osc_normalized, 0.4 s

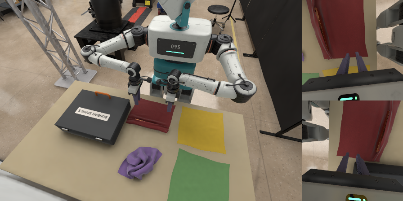R 314 -192 56, 6 0 -100, 100 -1 6, 30. L 318 28 56, 5 0 -100, -100 2 -5, 25. Base. Camera 822 54 780, -58 -17 -79, -26 97 -2

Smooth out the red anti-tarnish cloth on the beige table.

[-0.241, 0.012, -0.131, 0.002, 0.069, -0.002, 0.61, -0.234, 0.012, -0.133, -0.003, 0.061, 0.001, 0.60, 0.000, 0.000, 0.000]
